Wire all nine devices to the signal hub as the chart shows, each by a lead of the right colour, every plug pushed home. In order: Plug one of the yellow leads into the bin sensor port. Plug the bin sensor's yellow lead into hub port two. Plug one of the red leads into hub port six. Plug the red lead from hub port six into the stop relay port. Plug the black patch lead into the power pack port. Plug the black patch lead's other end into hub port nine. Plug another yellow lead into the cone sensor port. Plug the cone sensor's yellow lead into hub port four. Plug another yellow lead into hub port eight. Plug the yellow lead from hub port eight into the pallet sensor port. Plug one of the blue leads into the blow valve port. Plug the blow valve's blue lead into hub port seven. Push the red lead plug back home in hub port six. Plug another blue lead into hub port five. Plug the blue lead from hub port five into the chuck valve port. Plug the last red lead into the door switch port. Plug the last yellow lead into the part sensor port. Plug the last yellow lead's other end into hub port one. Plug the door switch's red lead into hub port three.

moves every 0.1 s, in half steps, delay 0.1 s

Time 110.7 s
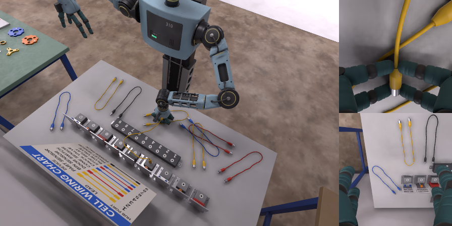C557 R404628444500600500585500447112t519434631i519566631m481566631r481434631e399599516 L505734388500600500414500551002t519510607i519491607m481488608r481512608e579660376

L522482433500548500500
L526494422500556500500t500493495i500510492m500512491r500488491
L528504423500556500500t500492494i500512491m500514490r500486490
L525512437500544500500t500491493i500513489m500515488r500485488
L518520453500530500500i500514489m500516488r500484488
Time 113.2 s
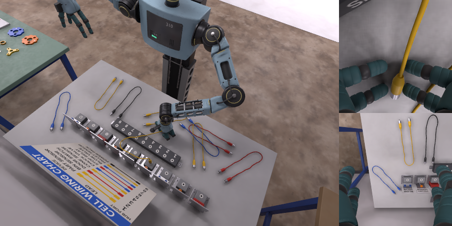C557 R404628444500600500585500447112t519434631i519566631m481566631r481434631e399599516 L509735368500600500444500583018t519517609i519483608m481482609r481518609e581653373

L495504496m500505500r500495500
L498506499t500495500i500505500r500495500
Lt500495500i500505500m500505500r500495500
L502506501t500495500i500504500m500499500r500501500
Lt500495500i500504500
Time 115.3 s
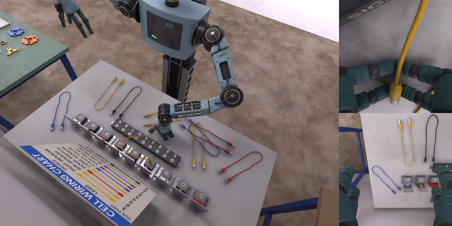C557 R404628444500600500585500447112t519434631i519566631m481566631r481434631e399599515 L508735367500600500444500583000t519503608i519493607m481488607r481512607e580654373

L515472589500488500500
L520486613501484498500
L519500619503482499500
L517512603503486499500
L514522575503490499500
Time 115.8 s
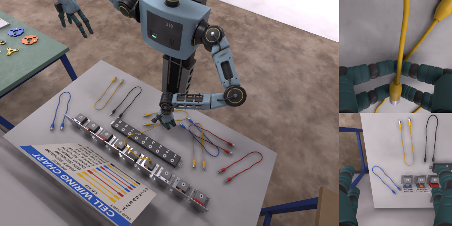C557 R405628444500600500585500447112t519434631i519566631m481566631r481434631e399599516 L510731383500600500437500578000t519503608i519493608m481488607r481512607e583654374

L508526547t500493494i500512491m500510493r500490493
L505524524t500497497i500507495m500506496r500494497
L502516510t500499498i500504496m500505497r500495498
Lt500508500i500496499m500500499r500500499
Lt500517501i500487501m500494501r500506501
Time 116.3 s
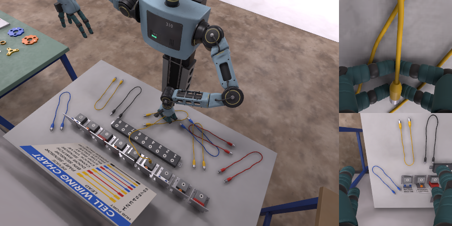C557 R404628444500600500585500447112t519434631i519566631m481566631r481434631e399599515 L512735393501600501434500575000t519504608i519493608m481487608r481512608e583658376

Lt500515501i500484502m500492501r500508501
Lt500515502m500492502r500508502
Lt500510501i500491501m500493501
Lt500507501i500494501m500495501r500504501
Li500496502
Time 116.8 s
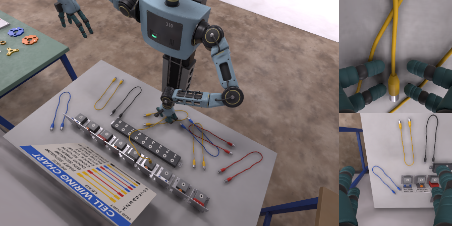C557 R404628444500600500585500447112t519434631i519566631m481566631r481434631e399599516 L512735393500600501434500575027t519522608i519479608m481480609r481520609e583658376

Lt500500501i500501500m500502499r500498499
Lt500496499i500506498m500507497r500493497
Lt500493497i500511495m500512494r500489494
Lt500492496i500511494m500512494r500489494
L502500501t500500502i500498503m500496503r500505503
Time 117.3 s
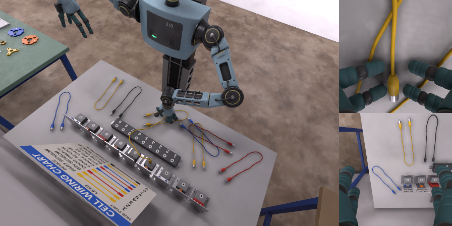C557 R404628444500600500585500447112t519434631i519566631m481566631r481434631e399599515 L512735393500600501434500575023t519521607i519482607m481483606r481516606e583658376

Lm500492505r500509505
Lt500503503i500493505m500490505r500510505
Lt500503503i500496502m500495502r500505502
Lt500503502i500497501
Lt500503502i500497501
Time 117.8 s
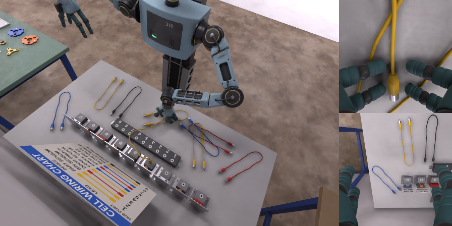C557 R404628444500600500585500447112t519434631i519566631m481566631r481434631e399599516 L512735393500600501434500575023t519520609i519480609m481479609r481521609e583658376

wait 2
Li500498501m500500501
L500502500t500503502
L499500497498502499500
L496500494497504501500r500499500
L494502493e490496493
L494504493t500495500i500505500m500506500r500495500
Lr500495500
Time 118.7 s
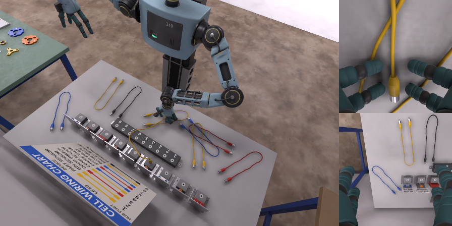C557 R405628444500600500585500447112t519434631i519566631m481566631r481434631e399599515 L511735392500600500435500576027t519522610i519478609m481479610r481521609e583657376

L499506497t500495500i500505500r500495500
L500506500t500495500i500505500m500505500r500495500
Lt500495500i500505500m500505500r500495500
L502508501t500495500i500505500m500505500r500495500
Lt500495500i500505500m500499500r500501500
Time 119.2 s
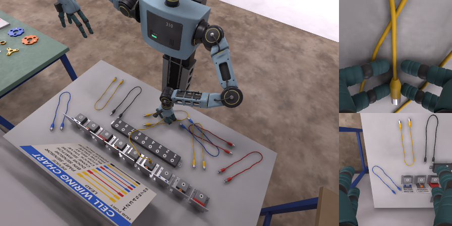C557 R404628444500600500585500447112t519434631i519566631m481566631r481434631e399599515 L510735392500600499435500576011t519513609i519486609m481486609r481514609e582657376

L502508501t500495500i500505500
Lt500495500i500505500
L502508501t500496501i500504501
Lt500499501i500500501
Lt500497498i500506497m500506497r500494497
